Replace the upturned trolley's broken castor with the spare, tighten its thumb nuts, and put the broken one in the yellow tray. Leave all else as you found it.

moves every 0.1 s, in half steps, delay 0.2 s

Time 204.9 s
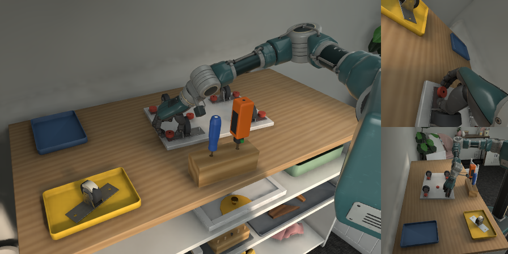C532 R485629446499598521400499499033t514523624i524571625m506570625r490540566l479539559e586558461

R498500495501560498500
R497498497501556498500t501501500i500499500e458504487
R499498497502536501500t501505500i499497500m500498500r500500499
R499498497t500501500i500498500m500499500r499500500
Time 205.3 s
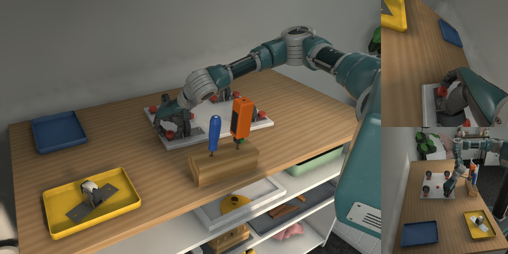C532 R486629446507598519405500532033t514523624i524571625m506570625r490540566l479539559e582560460

Rt500505500i500494500m500493500
Rt500508500m500491500
Ri500495500m500496500
Rt501506499i499497499m500498499
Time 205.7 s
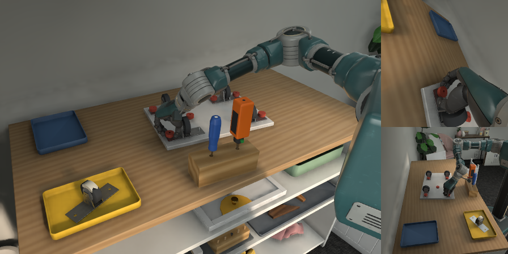C532 R485629446508598519409499542026t515526624i524567625m507567625r490540566l479539559e578560459

Rt502520493i498490496m499491495r501500497l501501498
Rt504532486i497483494m499484492
Rt504533485i498482494m499483492l501501497
Rt504534485i498481494m499482493r500500497l501500498
Rl500500498
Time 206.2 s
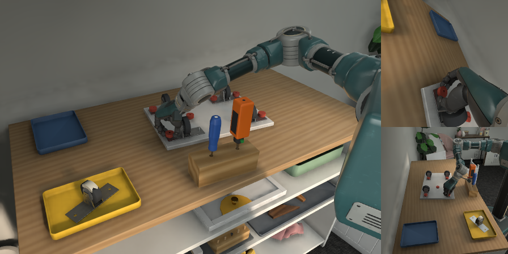C532 R485629446508598519409500542021t515529624i524565625m506566625r490540564l479539558e578560459

Rr500500497l500500498
Ri496481493m500483492r500500497l500500498
hold
R501498498500502500500r500501497l500501498
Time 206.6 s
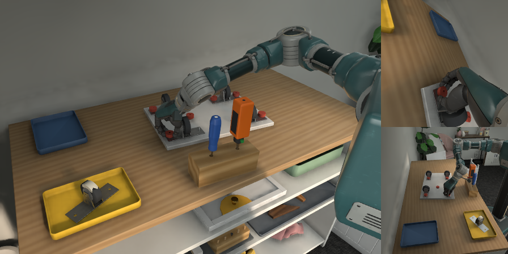C532 R485629446508598519409499542020t515529624i525564625m505565625r490540561l479540555e578560459

R501498498500506500500
R501500498500514500500
R499500497501532498500r499501498l500501498
R498498499501548498500
R498498499500546500500e461500484
